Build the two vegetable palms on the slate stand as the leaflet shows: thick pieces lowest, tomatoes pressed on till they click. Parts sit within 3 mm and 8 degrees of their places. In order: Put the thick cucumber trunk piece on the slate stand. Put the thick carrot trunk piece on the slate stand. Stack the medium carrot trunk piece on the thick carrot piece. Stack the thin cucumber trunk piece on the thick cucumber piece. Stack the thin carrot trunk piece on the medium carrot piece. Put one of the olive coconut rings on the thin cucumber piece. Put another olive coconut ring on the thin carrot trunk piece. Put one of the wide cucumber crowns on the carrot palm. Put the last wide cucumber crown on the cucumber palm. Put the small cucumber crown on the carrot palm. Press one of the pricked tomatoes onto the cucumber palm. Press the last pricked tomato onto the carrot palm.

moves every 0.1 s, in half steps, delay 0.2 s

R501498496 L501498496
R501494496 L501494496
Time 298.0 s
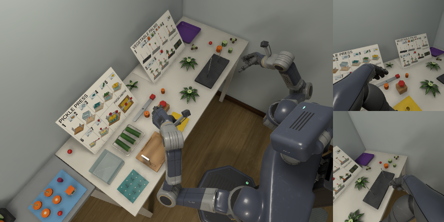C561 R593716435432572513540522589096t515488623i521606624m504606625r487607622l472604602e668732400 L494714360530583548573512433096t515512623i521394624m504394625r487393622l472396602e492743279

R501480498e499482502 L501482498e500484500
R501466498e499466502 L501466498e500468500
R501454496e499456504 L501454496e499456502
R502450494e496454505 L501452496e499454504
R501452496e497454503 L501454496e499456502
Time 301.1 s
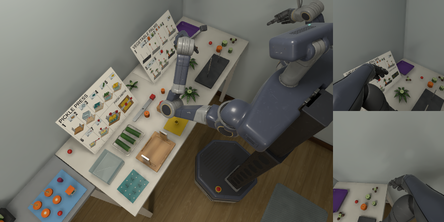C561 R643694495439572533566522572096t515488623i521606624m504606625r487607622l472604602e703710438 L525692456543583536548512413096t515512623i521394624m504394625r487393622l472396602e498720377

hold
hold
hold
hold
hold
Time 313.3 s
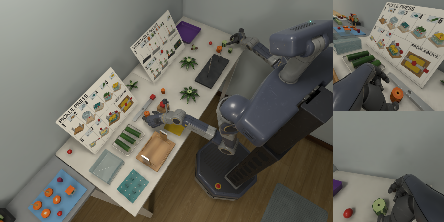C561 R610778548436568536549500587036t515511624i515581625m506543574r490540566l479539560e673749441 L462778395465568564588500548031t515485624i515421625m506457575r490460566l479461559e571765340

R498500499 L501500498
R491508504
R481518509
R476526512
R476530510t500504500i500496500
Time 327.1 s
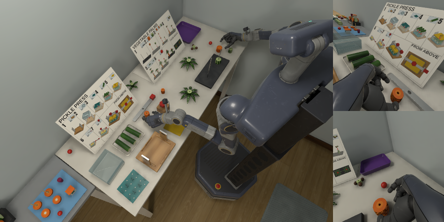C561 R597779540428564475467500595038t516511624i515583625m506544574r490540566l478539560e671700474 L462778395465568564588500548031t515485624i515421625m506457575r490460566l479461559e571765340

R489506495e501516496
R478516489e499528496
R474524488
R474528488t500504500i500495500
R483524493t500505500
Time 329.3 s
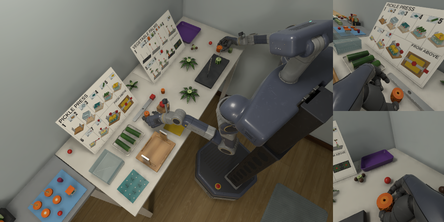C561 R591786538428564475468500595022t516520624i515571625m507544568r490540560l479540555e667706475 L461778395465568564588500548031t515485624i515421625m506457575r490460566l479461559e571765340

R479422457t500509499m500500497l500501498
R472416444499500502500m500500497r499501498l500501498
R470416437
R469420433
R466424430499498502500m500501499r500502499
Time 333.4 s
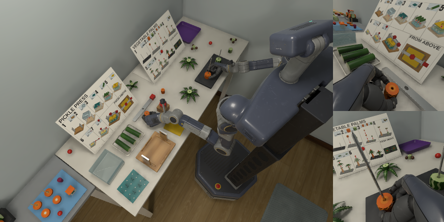C561 R561782472428564473465500594023t516520624i515571625m507545562r490543556l478542551e682729455 L458787401465568564588500548016t515475624i515433626m506456571r490460563l479461556e566765340

Rt500497500i500503500 Lm500500497r500500497l500500498
Rt500496500i500504500
Rt500492500i501509500m500499505r500498504l500499501 Lm500500497r500499498l500499498
Rt499494500i500508500m500498507r500499504l501498505
Rm500498508r500498507l500499504 Lm500500497l500499498
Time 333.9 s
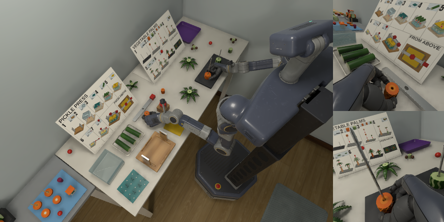C561 R561783472428564473465500594031t516514624i515577626m507544563r490542557l478541552e682730454 L458787401465568564588500548016t515475624i515433626m506456566r491460558l479460553e566765340

Rm500500506r500500504l500499503 Lm500499498r499499499
R504492499m500501505r500500503l500500502 L501494498
R514480502r500500502 L501484498
R527470508500504500500t500506500i500495500r500499503l501499503 L502466499502502501500r500498499l500499500
R541466516500512500500t500505500 L508446502502506501500
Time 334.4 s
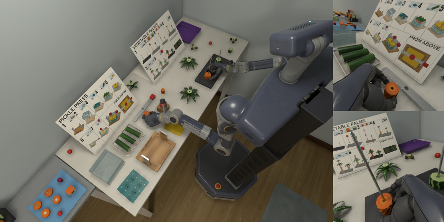C561 R563781473428565473465500594037t515511624i515582626m507544574r490541563l478540557e684728455 L458786401465568564588500548016t515475624i515433626m506455563r490459557l478459551e565765340

R557468527500520500500t500505500i500495500 L519430507502514501500
R570476539500526500500i500497500e548482458 L533422516504520501500
R575486549500528500500t501506499i501493499m500500498r500500498l500501499e542486454 L547422524504522501500
R575492557501530498500t500501500i500498500m499500500r500500501l500501500e536492456 L556426529504524501500
R571498562501530498500i500501500m500500501r500500501l500500501e528498460 L563434535504524501500
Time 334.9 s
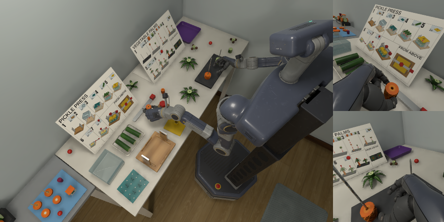C561 R577774481425565486481500598028t515516624i515576626m507544574r490540566l479539559e693723448 L464769404472566569593500537016t515475624i515433626m506455563r490457556l478458551e565765340

R569500564501530498500e520500466 L567440540504524501500
R567502565501530498500i500502500e512502474 L569446543504524501500
R564504566501530498500e507504481 L570450545504524501500
R561506570501530498500e501508490 L572454548502524499500
R559506571501530498500e497510495 L573458548502524499500
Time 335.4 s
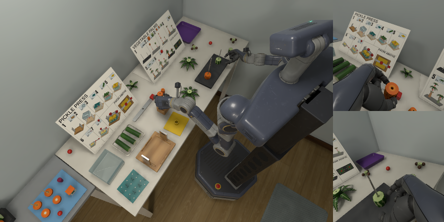C561 R598774502426566510513500599028t515517624i515576625m507544574r490540566l479539560e700722437 L485751417489564576599500513016t515475624i515433626m506455563r490457556l478458551e564766339

R556508572501530498500e491512502 L575462549502522501500
R552510571501530498500e487514509 L577466551500522500500
R546510565499528498500 L576466553500522500500
R534508556499524498500 L576470553500520500500
R522508540501518498500 L576474553500520500500
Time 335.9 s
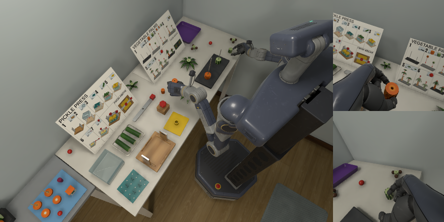C561 R612777521431567528537500593028t515517624i515576625m507544574r490540566l479539560e699724437 L504742430504564577600500494016t515475624i515433626m506455563r490457556l478458551e556766339

R512508524501512498500 L576476553500520500500
R507504512501508498500 L578476554498520499500
L578478556498518499500e428476562
L577482558498518499500e441472568
L579486558498518499500e458470573
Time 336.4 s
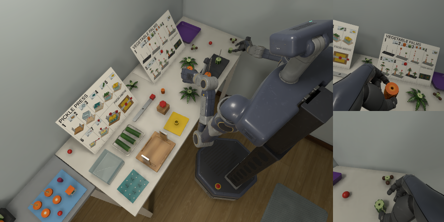C561 R617779530436568536549500587028t515517624i515576625m507544574r490540566l479539560e695728440 L529734447519564574597500475016t515475624i515433626m506455563r490457556l478458551e534762353

L579486556498518501500e470468575
L579488556498518501500e482466576
L574492555498516501500e493468569
L567496551498514501500e501470561
L551498540498510499500e506476545
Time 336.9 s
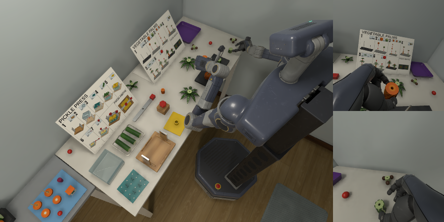C561 R617779530436568536549500587028t515517624i515576625m507544574r490540566l479539560e696728440 L551732464530567568591500459016t515475624i515433626m506455563r490457556l478458551e527753373

L535502525498506499500
L518502511500504500500
L506500502
hold
hold
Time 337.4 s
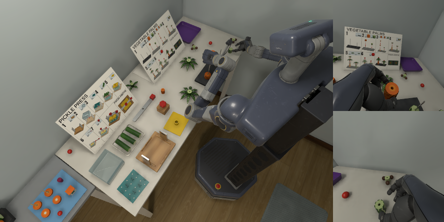C561 R617779530436568536549500587028t515517624i515576625m507544574r490540566l479539560e696728440 L560732471533568565589500454016t515475624i515433626m506455563r490457556l478458551e528750380

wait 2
R491508504 L499506496
R479518508 L501516496
R474524511 L499520496
R476528510t500504500i500496500e475520514 L499524496
R486524504t500505500i500495500e481516507 L501538498
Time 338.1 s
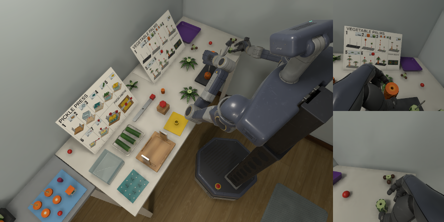C561 R615781531436568536549500587028t515517624i515576625m507544574r490540566l479539560e693730441 L560734471534568565589500454016t515475624i515433626m506455563r490457556l478458551e529751379

R496518499t500505500i500495500e490514499 L501554498
Rt500504500i500495500 L499568496
Rt500504500i500495500 L502576494
R501498498t500504500i500495500 L499582496e519524449
Rt500504500i500495500 L499582498
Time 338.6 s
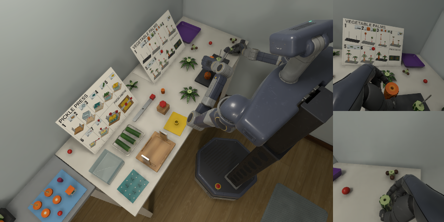C561 R611787533436568536549500587019t515523624i515570625m507544574r490540566l479539560e689734442 L560749471534568565589500454016t515475624i515433626m506455563r490457556l478458551e533758367

Rt500504500i500495500 L499580498
Rt500502499i500497499 L501574496
Rt500506498i501493498m500500498r500500498l500501498 L501554496
Rt500509498i501492498m500500497r500500497l501500497 L499534496500500500500t501494499i501507498
Rm500500497r500500497l501501497 L499518498t500498500i500502500
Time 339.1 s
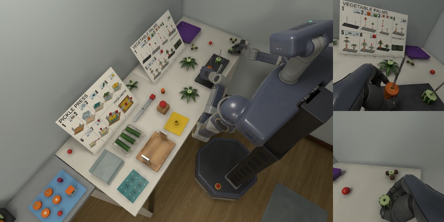C561 R612787533436568536549500587014t515525624i515566626m507544574r490540566l479539560e689734442 L560771471534568565589500454016t515475624i515432626m506455563r490457556l478458551e539763356

Ri501492498m500500497r500500497l501501497 Lt500501500i500499500
Rm500500497r500500497 Lt500502500i500498500
Rt501508498m500500497r500500497l500500498 Lt500503500i500497500
Rm500500497r500500497l500500498 Lt500504500i500496500
Lt500508500i500491500m500501505r500501502l501502502
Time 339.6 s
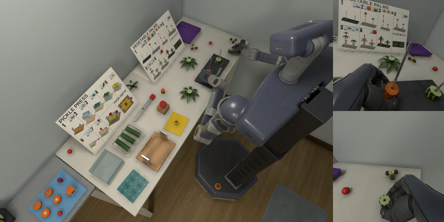C561 R612787533436568536549500587013t515527624i515565625m507544569r490540561l479540555e689735442 L560774471534568565589500454019t515477624i515430626m506455563r490457556l478458551e539763354

Rm500500497r500501497l500501498 Lt500506500m500500506r500502506l500501503
Lt500504500m500500506r500500505l501502505
Rm500500497l500501498 Lm500500506r500501503l500501503
R499492498m500500497r499501499 L498494493m500501505r500500502
R499482498 L494482486r500500502l500500502
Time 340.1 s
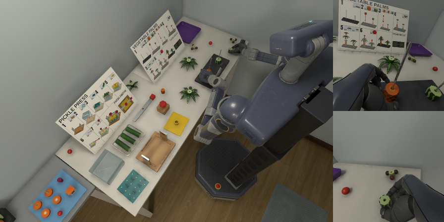C561 R612787533436568536549500587013t515527624i515565625m507544565r490541558l479541552e689735442 L560774471534568565589500454031t515484624i515421626m506456570r490459561l479460555e539763355

R498466493 L492472479500494500500t500498500i500502500r500501504l501501504
R492442485m500501500r500501499e518468511 L490468476500482500500t500493499i500506499m500500499r500501502l501500502
R484426477500498500500e518460516 L488470476502474501500t500499500i500501500m500500501r500501502l500500502
R471418464e514464517 L483476479502470499500t500495499i500505499m500499500r499500500l500499500
R460418453e506474516 L479486479502466499500t500501500i500501500m500500501r500500501l500500501
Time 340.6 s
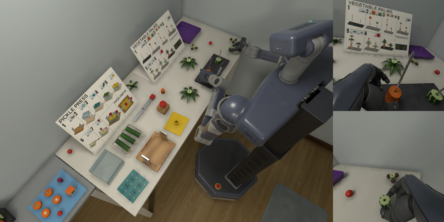C561 R610778531436568536549500587013t515527624i515565625m507545563r490542556l478542551e692728445 L558768467528568568593500462025t515481624i515425625m506457573r490460565l479461559e541764354

R450424444502498501500e496482520 L474490482502464501500t500497500i500504500
R444432440e489490524 L468494482502466501500t500501501i500499501
R441438439500498500500e478496531 L462500481502466499500i500499500
R441446439e469502535 L459502478502466501500
R441456439500496500500e462506537 L454504478502466501500t500501500
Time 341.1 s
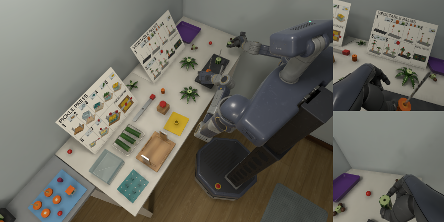C561 R598758518436568535548499588013t515527624i515565625m507545563r490542556l478542551e691724451 L549765462505566575600500493024t515480624i515426626m506457574r490460566l479461560e541763359

R449468448e461508533 L448508477502464501500
R463482462e468508524 L445510476502464501500
R479494477 L442512477502466501500
R491498489 L438512476500466500500
L433514472500466500500
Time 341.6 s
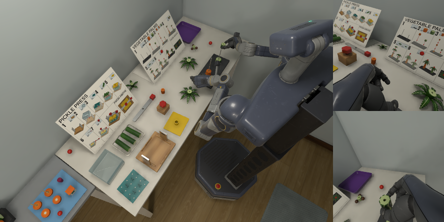C561 R585749505435568534546500589013t515527624i515565625m507545563r490542556l478542551e682726458 L535767456480565574596500527025t515481625i515425625m506457574r490460566l479461560e541762360

L429516471500466500500e489498503
L423518469500466500500
L419518470500466500500
L417520470499466502500
L417520470499466502500
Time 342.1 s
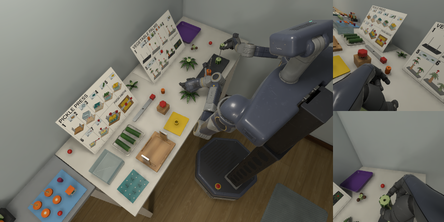C561 R584749504435568534546500589013t515527624i515565625m507545563r490542556l478542551e682726458 L516771450459564565585500553025t515481625i515425625m506457574r490460566l479461560e539762361

L423520471502470501500
L432518476502476501500
L447516481500482500500
L466512488500488500500
L481506493500492500500
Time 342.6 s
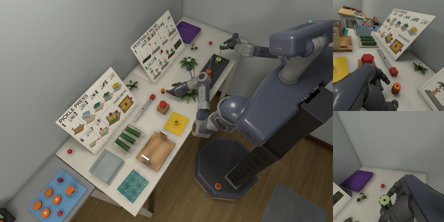C561 R584749504435568534546500589013t515527624i515565625m507545563r490542556l478542551e682726458 L494777442442564551566500575025t515481625i515425625m506457574r490460566l479461560e537761362

L493502496
L499500498
hold
hold
R499508498 L493508504
R499516498 L482518511
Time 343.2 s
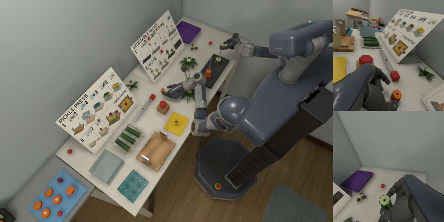C561 R584749504435568534546500589013t515527624i515565625m507545563r490542556l478542551e682726458 L489779441439564546561500580025t515481625i515425625m506457574r490460566l479461560e536760363

R501522498 L479526515
R501526498 L480528513t500495500i500503500
R499542498e501512488 L488526507i500504500e490494507
R501560498e500518485 L496518501t500495500i500504500
R501572498e499524481 L499508498t500495500i500504500
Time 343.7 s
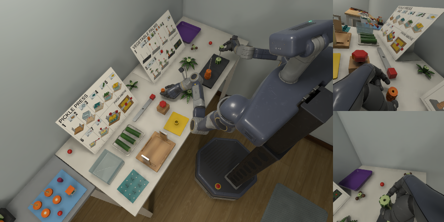C561 R584754504435568534546500589013t515527624i515565625m507545563r490542556l478542551e682729456 L484784444439564546561500580024t515481625i515426625m506457574r490460566l479461560e534759366

R499574496e498528479 Lt500496500i500504500
R501558496e496522484 L501500498t500496500i500504500
R501538498t500506499i501494499e496514491 Lt500495500i500504500
R499518498t500502500i500498500 Lt500495500i500504500
R499506498t500499500i500501500 Lt500495500i500504500
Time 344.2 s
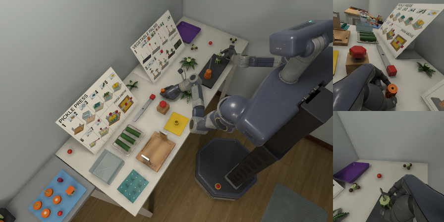C561 R584773504435568534546500589013t515527624i515565625m507545563r490542556l478542551e681735451 L484787445439564547561500580013t515473625i516433625m506457574r490460566l479461560e534759366

Rt500498500i500502500 Lt500497499i500504499
Rt500497500i500503500 Lt500493498i501508498m500500497r500500497l500500497
R501498496t500496500i500504500 Lt500492497l501500497
Rt500493500i500509500m500499505r500500503l500500503 Lt500490498i501509498m500500497r500500497
R501498498m500499506r500499504l500499503 Lt501491498m500500497r500500497l501499497
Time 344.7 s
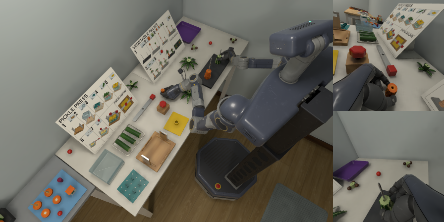C561 R584775504435568534546500589017t515524624i515567626m507545563r490542556l478542551e681736450 L484787445439564547561500580010t515470625i515435625m506457573r490460565l479461559e534759366

Rm499500506r500500505l501498506 Lm500500497r500500497
Rm499500506r500500504 Lm500500497r500500497l500500498
R506492495m500499505r500500503l500500503 L499494498m500500497r500500497l500500498
R513478491r500500502l500500502 L499482498
R525468493500504500500t500494500i500506500r500500502 L502468499500504500500m500500497r500499498l500499498
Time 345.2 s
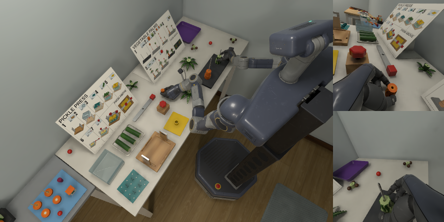C561 R584775504435568534546500589028t515517624i515576626m506544572r490542562l479540557e682735450 L484787445439564546561500580009t515470625i515435625m507457568r490460560l479460554e534759366

R537468502500510500500m500500501e520484495 L506454500500512500500
R546474520500518500500t500495500r500499501l500500501e516488494 L515442506500522500500
R555486541500524500500r500499501e508496494 L527430516501528498500m500499498r499499499l500499499
R558500558500530500500e501502496 L539424524499532498500
R559508569500532500500r500499501e493506502 L550426529498534499500
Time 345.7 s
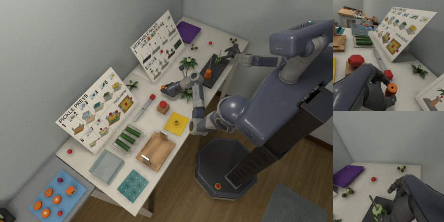C561 R592768506438568538552500585036t515512624i515582626m507543574r490542565l478540559e686732449 L486777446444564552568500574009t515470625i515435625m507457565r491459558l479459552e533759364

R558514573498532499500e485508508 L559430532500536500500m500499499r500499499
R555516574499534498500e479508515 L566434530500536500500
R553518576499534498500e473506521 L571438529500536500500
R551520577499532498500e470506525 L573442527500536500500
R549522577499532498500e464504529 L578446527500536500500
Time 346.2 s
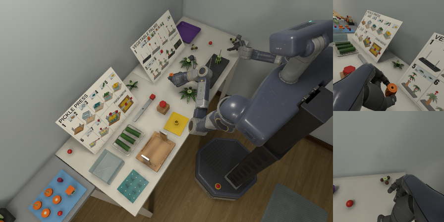C561 R610771528454569556577500563037t515511624i515582626m507543574r490540566l478540559e683734451 L503756455466566567589500545010t515470625i515435625m507455562r490458556l478458551e532758365

R545522575498532499500e459500534 L580450527500536500500
R538522569498528499500e458496536 L582454526502536501500
R529522558499524498500e459494534 L583456522502536499500
R519516543499518498500 L584460518501536498500
R507512525500512500500 L584462518502536501500
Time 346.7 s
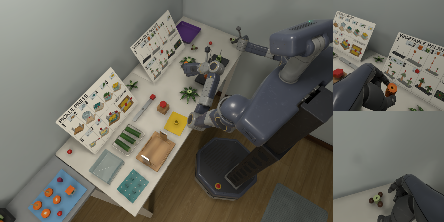C561 R624779549472571564592501539037t515511624i515582626m507543574r490540566l478540559e672734459 L526742464491566575599500512010t515470625i515435625m507455562r490458556l478458551e531755373

R503508511500506500500 L585468516502536501500
L585472514502534499500e499484525
L576476512502532499500
L562484508502528501500
L544492505500522500500
